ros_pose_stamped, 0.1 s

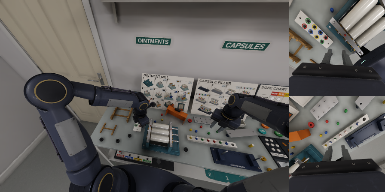R 410 -340 174, 0 0 -100, -50 -87 0, 30. L 373 94 135, 0 0 -100, -76 -66 0, 34. Base. Camera 54 14 707, 71 13 -69, 18 -98 0
right_pose: {position: {x: 0.4103, y: -0.3399, z: 0.1740}, orientation: {x: 0.966, y: -0.258, z: -0.002, w: 0.001}}
right_gripper: {position: 0.0297}
left_pose: {position: {x: 0.3730, y: 0.0938, z: 0.1351}, orientation: {x: -0.910, y: 0.415, z: -0.001, w: 0.001}}
left_gripper: {position: 0.0341}
base: {forward: 0.0000, left: 0.0000, turn_left: 0.000}

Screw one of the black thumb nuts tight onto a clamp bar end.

right_pose: {position: {x: 0.4102, y: -0.3399, z: 0.1740}, orientation: {x: 0.966, y: -0.258, z: -0.002, w: 0.001}}
left_pose: {position: {x: 0.3619, y: 0.1263, z: 0.1202}, orientation: {x: -0.975, y: 0.223, z: 0.000, w: 0.001}}
base: {forward: 0.0000, left: 0.0001, turn_left: 0.000}
